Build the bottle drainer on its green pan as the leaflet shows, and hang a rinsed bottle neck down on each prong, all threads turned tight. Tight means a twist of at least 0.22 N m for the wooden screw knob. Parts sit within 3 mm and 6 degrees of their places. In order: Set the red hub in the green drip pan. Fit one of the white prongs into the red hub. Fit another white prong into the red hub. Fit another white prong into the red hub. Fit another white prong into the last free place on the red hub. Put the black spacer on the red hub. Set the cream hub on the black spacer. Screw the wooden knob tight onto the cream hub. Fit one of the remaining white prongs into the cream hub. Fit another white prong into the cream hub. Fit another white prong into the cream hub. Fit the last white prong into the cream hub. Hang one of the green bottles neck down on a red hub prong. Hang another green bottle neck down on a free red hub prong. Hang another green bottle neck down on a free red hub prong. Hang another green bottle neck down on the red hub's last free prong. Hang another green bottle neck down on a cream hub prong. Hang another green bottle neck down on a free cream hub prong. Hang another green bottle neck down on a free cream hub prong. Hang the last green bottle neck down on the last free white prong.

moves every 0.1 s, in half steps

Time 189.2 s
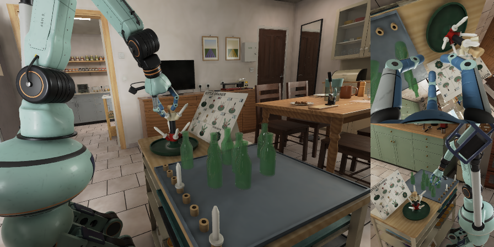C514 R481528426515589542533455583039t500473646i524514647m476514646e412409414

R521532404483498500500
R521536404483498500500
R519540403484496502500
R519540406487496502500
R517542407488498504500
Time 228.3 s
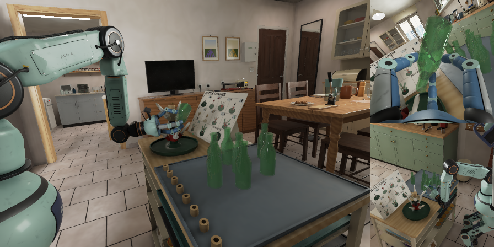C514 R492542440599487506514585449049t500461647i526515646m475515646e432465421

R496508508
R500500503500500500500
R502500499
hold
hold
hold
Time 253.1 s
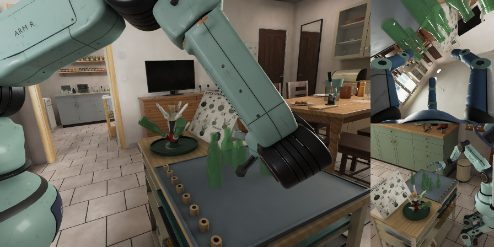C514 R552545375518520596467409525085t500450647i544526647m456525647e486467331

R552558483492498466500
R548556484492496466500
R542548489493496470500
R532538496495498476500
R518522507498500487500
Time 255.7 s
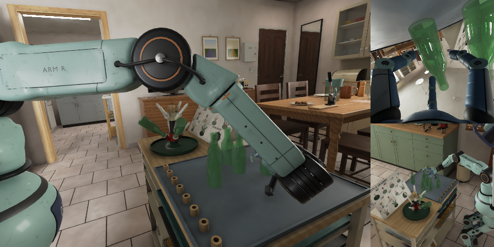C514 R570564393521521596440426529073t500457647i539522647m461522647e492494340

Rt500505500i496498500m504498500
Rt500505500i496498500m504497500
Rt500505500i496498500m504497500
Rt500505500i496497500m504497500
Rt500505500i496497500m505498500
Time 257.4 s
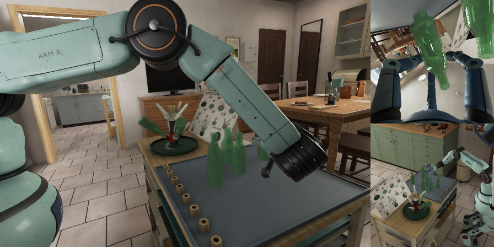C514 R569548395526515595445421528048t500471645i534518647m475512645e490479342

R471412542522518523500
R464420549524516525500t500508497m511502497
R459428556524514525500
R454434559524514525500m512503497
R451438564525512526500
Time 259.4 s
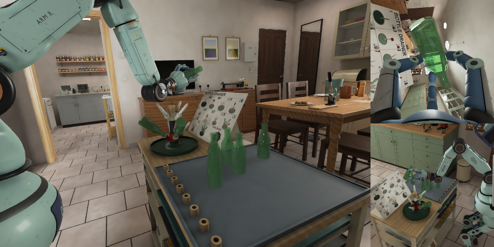C514 R506495473559477578537422449048t500472645i535519647m476514645e444434391

R428496584525500524500
R428500584526498525500
R428506584526498525500
R427514582525500526500
R429524581525502526500
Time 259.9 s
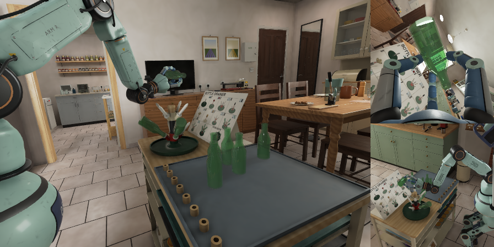C514 R486496497565473572553448433048t500472645i535519647m476514645e432441406

R433532578525504526500
R437544575525504526500
R440556570526506528500
R447572560524508529500
R458584547522510526500
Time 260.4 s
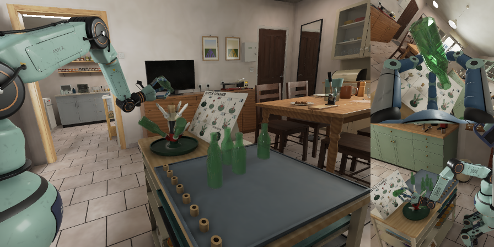C514 R470510517575476561558481421048t500472645i535519647m476515645e419459423

R468594531519512526500
R480602517516512525500
R491600502510510520500
R502590486501504512500
R507570480498500507500
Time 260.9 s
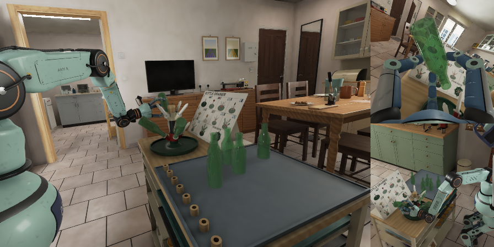C514 R466537520584484551552502415048t500472645i534519647m476515645e413481431

R509544478
R506524481498500501500t501505498i478489492m511502497
R503508490
hold
hold
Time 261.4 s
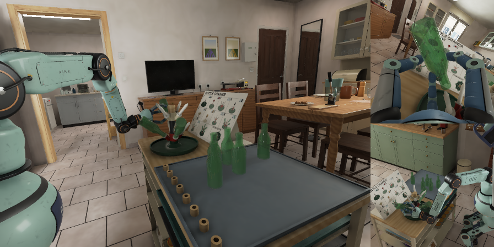C514 R467543516585486551552502415048t500472645i534519647m475515645e414483431

hold
R499500498503500500500
R496504495506500501500
R492506493507500502500
R495506494507500502500
R500506493504502502500
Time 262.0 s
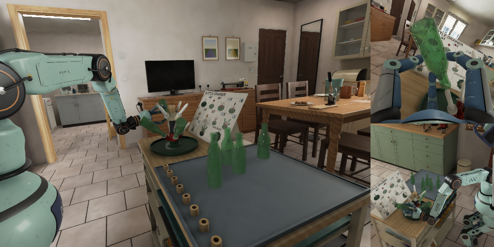C514 R466544515585485551552506415048t500472645i534519647m475515645e413484432

R501508492
R501508492503500500500
R504508492
R502506493
hold
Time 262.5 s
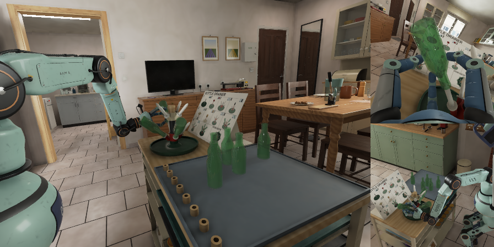C514 R467547513585485550552508415048t500472645i534519647m475515645e414485432

R500500500
R500500500
hold
hold
R503512488t501504499
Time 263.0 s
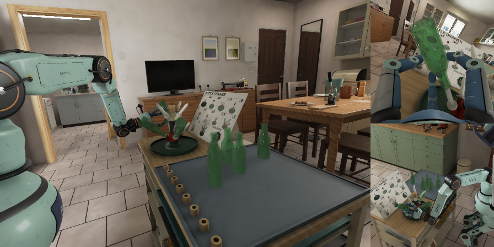C514 R467547513585485550552508415048t500472645i534519647m475515645e414485432

R509526476
R512534469
R512536466
R511530472
R507524480
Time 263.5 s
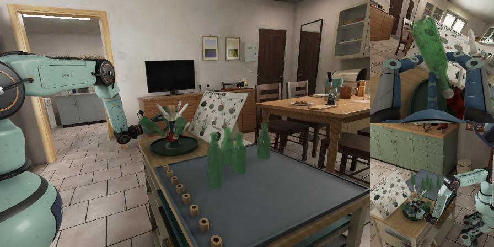C514 R469555505585485550552508415048t500472645i534519647m475515645e417489432

R505518486
R504514489
R502508493
hold
hold
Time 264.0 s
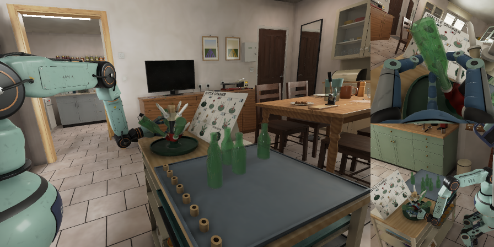C514 R470558502585485550552508415048t500472645i535519647m476515645e417491432

R500500500t501504498
Rt501503499i486494496m506500498
Rt500501500i498499500m501500500
Rt500498500i501501500m499501500
Rt500496500i503502500m497502500
Rt500489501i506503500m491506501
Rt500480501i514508500m481511501
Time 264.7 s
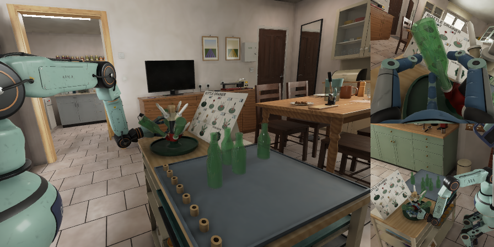C514 R470558502585485550552508415057t500467646i538521647m472516646e417491432

Ri509506500m484509501
Ri502502499
Rm497502500
Ri497499500
R494498499
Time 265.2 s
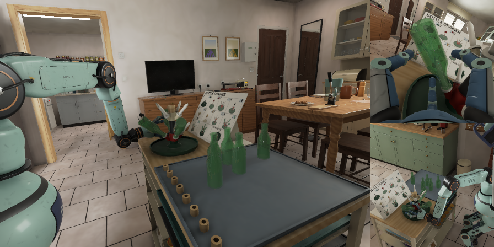C514 R470558502585485550552508415085t500450646i544526646m457525647e417491432

R476494495
R460492493
R450490493498500501500
R443488490494500499500
R432484489482496496500
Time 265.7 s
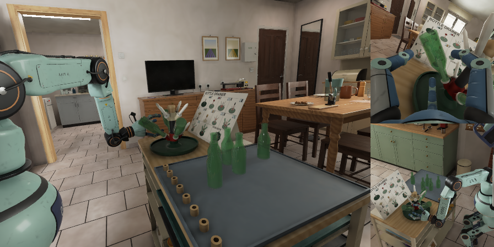C514 R457556500585486552552505415085t500450646i544525647m457525647e411486432

R423482488472494493500
R421478482467492492500
R425474477466492491500
R431470472467494490500
R439470468466496488500
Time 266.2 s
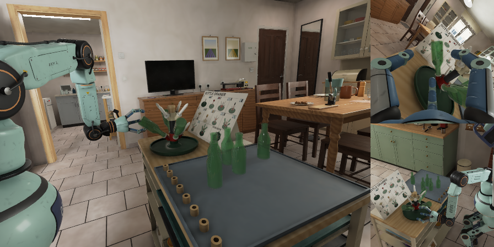C514 R436549494580497560558474422085t500450646i544525647m457525647e399471430

R445468464466496488500
R454468459468496487500
R460468457466496485500
R468470454466496485500
R476472451466496485500
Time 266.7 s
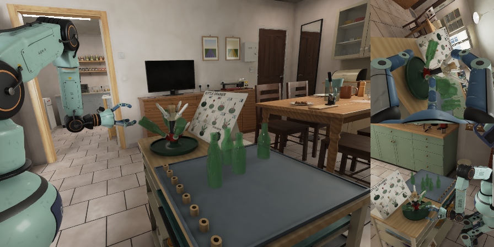C514 R425541482577507563555444439085t500450646i544525647m457525647e392455423

R484476449468498484500
R490478447468500484500
R499482448468500484500
R508486447466502485500
R515490446466504485500
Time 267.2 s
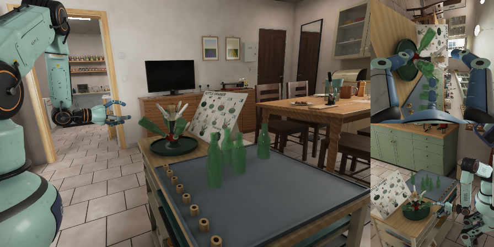C514 R424536467578515560546420461085t500450646i544525647m457525647e391444416

R520494447468504484500
R526498448468506484500
R534502449466508485500
R537506452468508487500
R542508453468510487500
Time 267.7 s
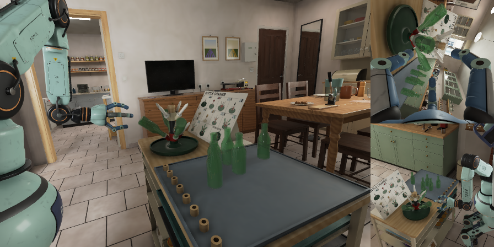C514 R433537453584521550532406487085t500450646i544525647m457525647e394439412

R545510456469512488500
R550512457469514488500
R553514458469514488500
R556516458468516491500
R558516461468518491500
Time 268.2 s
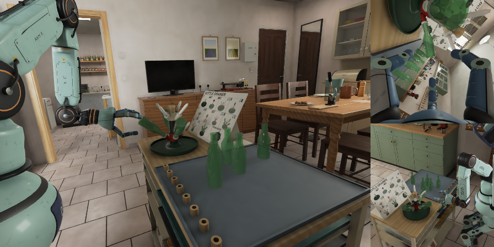C514 R448541440592525531522403513085t500450646i544525647m457525647e401439413

R561518462470520493500
R562522463471520494500
R566522461469520496500
R568524461470522497500
R571524464472524499500
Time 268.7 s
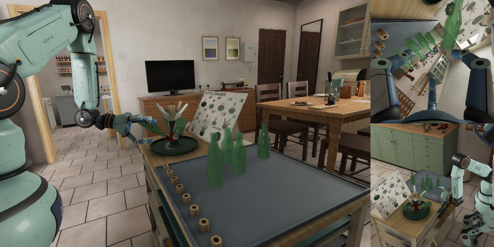C514 R466547429596526505523409536085t500450646i544525647m457525647e413444416

R574526465473524500500
R578528464474524502500
R584528462474526502500
R588528464477524502500
R588530464478522504500
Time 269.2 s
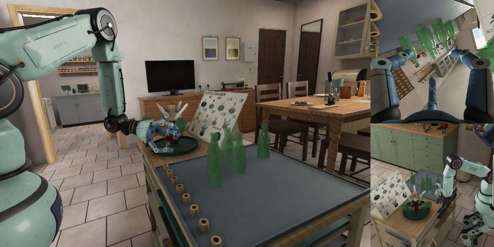C514 R489555418594525476534421550085t500450646i544525647m457525647e430453416

R584526465481520504500
R573522468485516504500
R554516475491508502500
R534510485496502501500
R514502495
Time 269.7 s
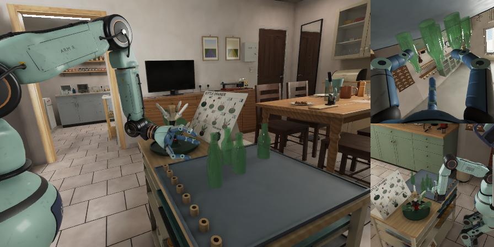C514 R505559411590524464541427554085t500450646i544525647m457525647e442460413

R503500498500500500500
hold
hold
R520506493
R541512484
R553514478
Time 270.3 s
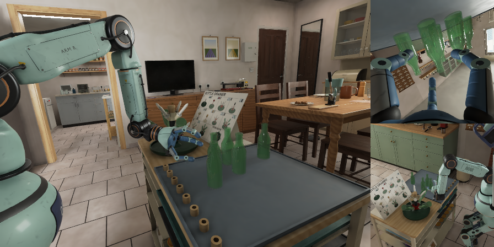C514 R509560409590524464541427554085t500450646i544525647m457525647e446461412

R556514478
R547514482
R538510484500500500500
R528508487
R523506490
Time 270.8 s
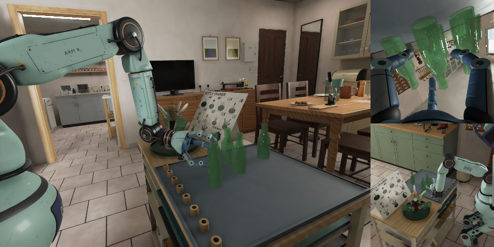C514 R521564404590524463542427554085t500450646i544525647m457525647e454465408

R514504495
hold
hold
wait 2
R495500504
R492500506
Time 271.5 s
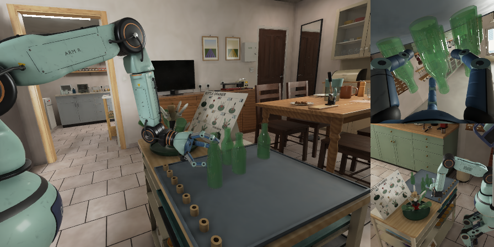C514 R522564404590524464541427554085t500450646i544525647m457525647e454465407

R494500505
hold
hold
Rt500505500i496497500m504497500
hold
Rt500505500i496497500m504497500
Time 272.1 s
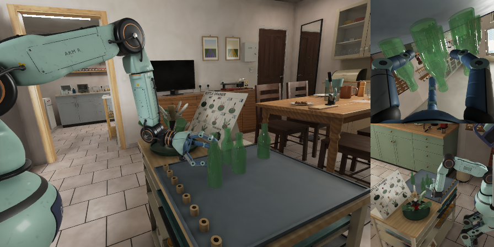C514 R522564404590524464541427554078t500453646i541524647m459523647e454465408

Rt500505500i496498500m504498500
Rt500505500i495498500m504498500
Rt500505500i495498500m504498500
Rt500505500i495497500m504497500
Rt500504500i495497500m504497500
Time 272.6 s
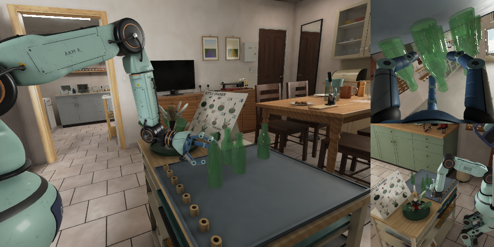C514 R522564404590524464541427554065t500461646i535521647m464520647e454465408

Rt500504500i495497500m504497500
Rt500504500i500499500m505498500
Rt500504500m505498500
Rt500499500m505498500
Rt500501500i497498499m501499500
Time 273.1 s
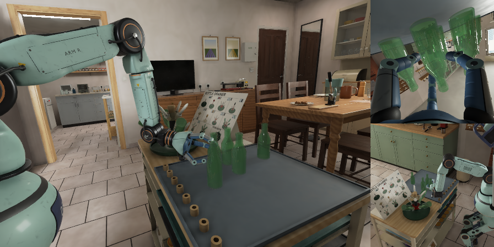C514 R522564404590524464541427554058t500464647i534520647m470517647e454465408

Rt500506499i490494498m507496498
Rt500512497i484491495m514493495
Rt500514496i481489494m518491493
R500496500t500512496m516493494
R501478502i481488493m514495495
R500460500502500499500i482489494m513497496
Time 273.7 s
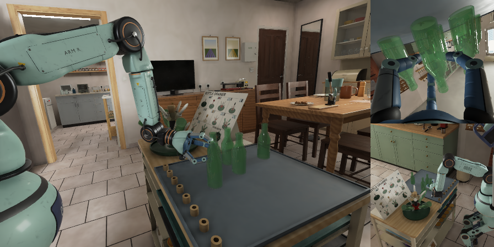C514 R522562404590524464542427554050t500468646i533519647m474512645e454464407

R499444496510504493500m513499496
R501434492520508487500
R502428489527510482500
R499428486528510481500
R499432486527510480500
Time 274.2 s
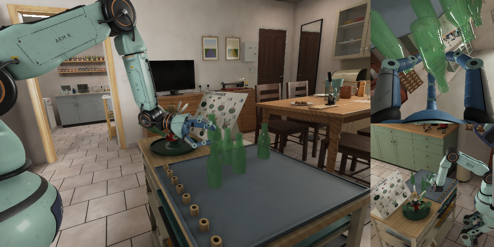C514 R522544402590521462535414536050t500468646i534519647m474513645e450450401

R503436488529512478500m513500497
R507440490529512478500
R510442490529510478500
R513446490529510478500
R515450494529510478500
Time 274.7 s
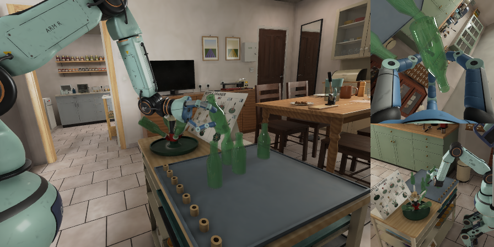C514 R524528398590514458519402507050t500469645i534519647m474514645e447440395

R520454493528510477500
R524456492528512477500m513500496
R527460492528512477500
R530462493528510477500
R534462492526510475500
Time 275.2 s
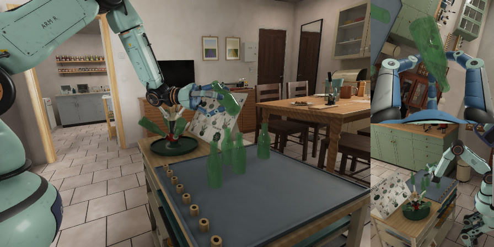C514 R530515396587507451496402479050t500469645i535519647m475514645e447437392

R536464491525512476500
R537466490525512476500
R537466490526510475500
R537466490525510476500
R537468490520510477500t501508497i480490493m512500496
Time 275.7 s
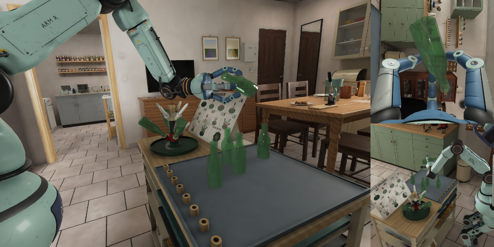C514 R540506393582501443472414458050t500469645i535519647m475514645e450438390

R530478490517506482500
R518486494513504488500
R509492498
hold
Rt501508498i479490493m512501497
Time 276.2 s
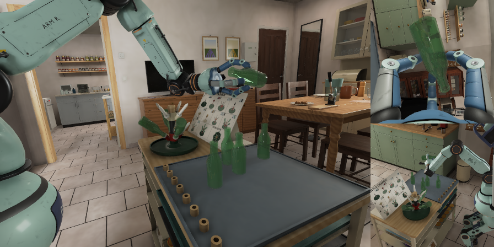C514 R545502391579498439462421452050t500469645i535519646m475514645e452440389

hold
hold
B501502500
B502504500
B503507500
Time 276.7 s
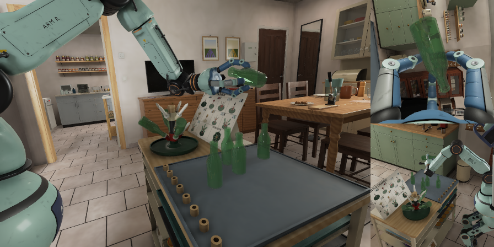C514 R545502392580498439462421452050t500469645i534519646m475515646e452440390

B504510500
B505513500
B506515500
B507518500
B508520500
